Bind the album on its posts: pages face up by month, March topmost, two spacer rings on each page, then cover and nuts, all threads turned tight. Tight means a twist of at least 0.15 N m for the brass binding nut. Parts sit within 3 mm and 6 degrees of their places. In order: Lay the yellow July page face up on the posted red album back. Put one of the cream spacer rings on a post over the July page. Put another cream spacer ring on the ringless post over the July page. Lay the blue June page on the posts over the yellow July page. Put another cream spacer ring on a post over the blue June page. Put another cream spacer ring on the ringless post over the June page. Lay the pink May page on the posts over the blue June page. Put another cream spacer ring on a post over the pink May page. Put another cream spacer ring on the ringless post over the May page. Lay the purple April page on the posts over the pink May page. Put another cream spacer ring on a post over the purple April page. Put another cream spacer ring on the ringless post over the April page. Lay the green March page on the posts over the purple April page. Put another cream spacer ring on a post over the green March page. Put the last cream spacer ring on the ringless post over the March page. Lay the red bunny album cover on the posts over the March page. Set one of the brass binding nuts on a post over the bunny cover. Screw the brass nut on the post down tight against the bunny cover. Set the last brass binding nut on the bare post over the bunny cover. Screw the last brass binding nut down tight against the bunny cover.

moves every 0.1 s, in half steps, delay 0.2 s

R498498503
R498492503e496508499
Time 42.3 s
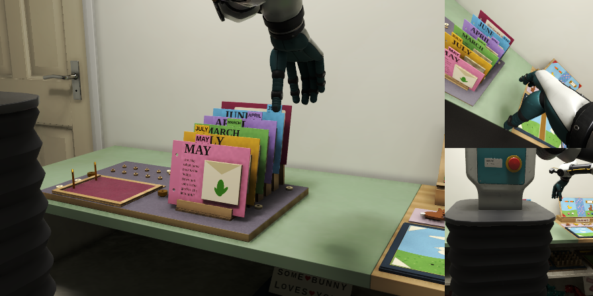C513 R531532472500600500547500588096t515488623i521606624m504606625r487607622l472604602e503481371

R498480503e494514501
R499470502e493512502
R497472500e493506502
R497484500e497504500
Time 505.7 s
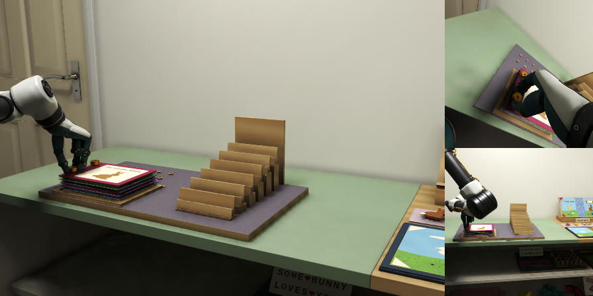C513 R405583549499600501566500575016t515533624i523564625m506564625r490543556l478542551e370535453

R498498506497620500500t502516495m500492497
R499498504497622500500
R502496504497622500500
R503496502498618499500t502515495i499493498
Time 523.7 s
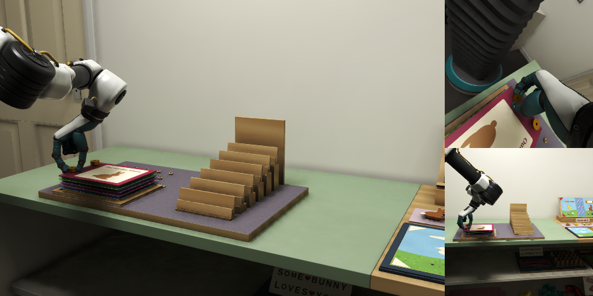C513 R405583549500600500401500512018t515530624i524562626m506564626r490540566l479539560e408518475

R501498498500576500500t501509498
R502498497500586500500t502506499i500498500m500497499r500500497l501500497
R501498498500582500500t502507498i499496499m500495498r500500497
R500498500501576498500t502509498i499493498m500493497l501501498
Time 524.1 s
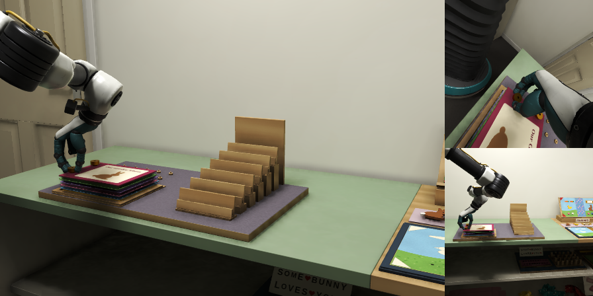C513 R405583549500600499415500553016t514533624i524563625m506566625r490540563l479539557e415506466

R498498499501574498500t501503500i499496499m500496499r500500497l500500498
R498498499501570498500t501503499r500501498l500501498
R497498500500568500500
R497498500501566498500t501502499i499497499l500501499
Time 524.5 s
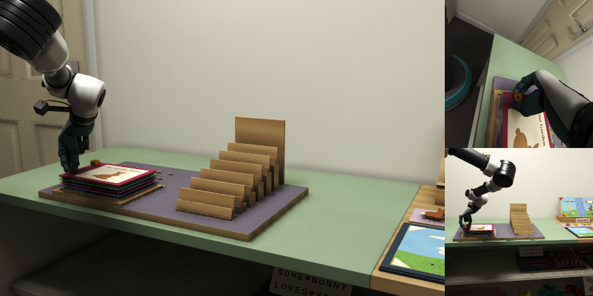C513 R405583548500600499450500587017t515533624i524563626m507566626r491540560l479540554e418496459

R497498500501572498500l500500501
R497498500501580498500i499496499m499495498r499501501
R499498502498588499500t501505499i499495499m499494497r499501500
R499498502498598499500m500493497l500500499
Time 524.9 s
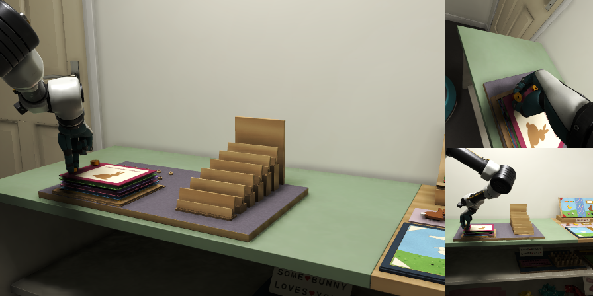C513 R405583549499600500495500600017t515533624i524563626m506566626r490541559l479540554e406506449

R499498502498608499500r500501498l500501498
R499500502500616497500m500495498
R498498503500618497500t500504499m500496499
R498498503498620499500t499504499i499496499
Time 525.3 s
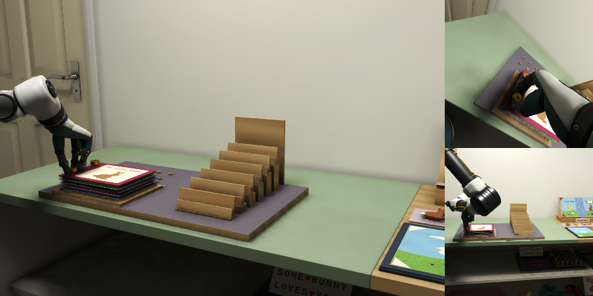C513 R405583549499600501559500581016t516533624i524563626m506565625r490542558l478541553e378530449

R498498503497620500500
R500500503497618500500t499503499l501500501
R500498503498618499500i499497499m500497499r500500501l501499501
R502498501498620499500
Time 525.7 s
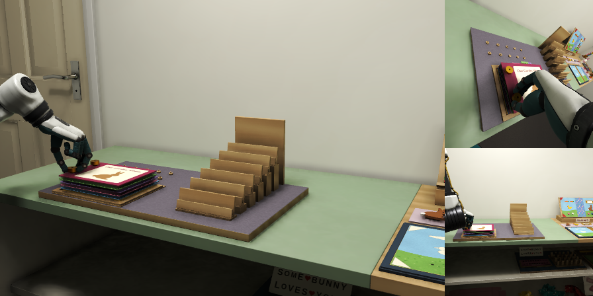C513 R404583549499600501599501515017t515532624i524562626m506565625r490542558l478541552e354544470

R503498500498616499500t501504499r500499502l500499501
R503496500497584500500l500500501
R501496498497542500500t502506499i500497499m500497499
Rt503507499r500500499
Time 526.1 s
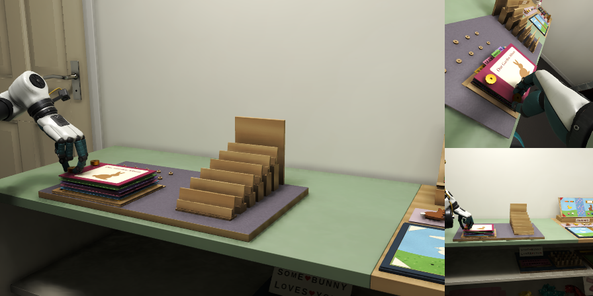C513 R405583550500600501584500446017t513531624i524562626m506564625r490541560l478540554e353547490

Rl500500499
Rr500501498
R498498499500492500500t502504499i499499499m500499499r500500499
R500498500500476500500t500501500i500499500m500501500r500500501l500500501
